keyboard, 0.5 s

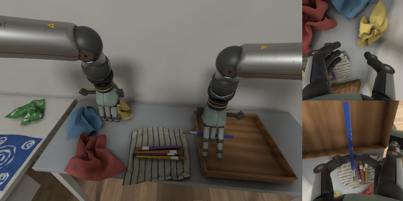R 211 472 338, 0 100 -9, -10 -9 -99, 5, tips 0 -14 128, 23 92 138, 0 9 130, -23 87 141. L -146 418 427, 1 97 26, 10 -26 96, 60, tips 0 40 145, 23 -38 147, 0 -38 147, -23 -38 147. Base. Camera 551, 0 65 76, 100 0 0

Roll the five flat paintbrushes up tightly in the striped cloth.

R> a76 f1 s9 k1 q1 x5
